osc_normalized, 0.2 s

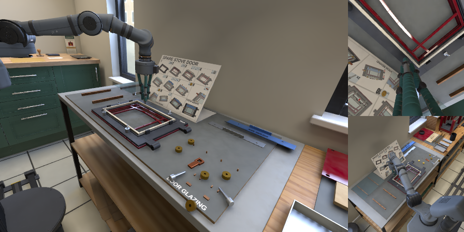R 669 -248 64, 0 0 -100, -100 1 0, 16. Base. Camera 127 -974 385, 67 61 -43, 70 -71 7

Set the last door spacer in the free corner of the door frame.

[0.000, 0.009, -0.015, 0.000, 0.000, 0.000, 1.00, 0.000, 0.000, 0.000]
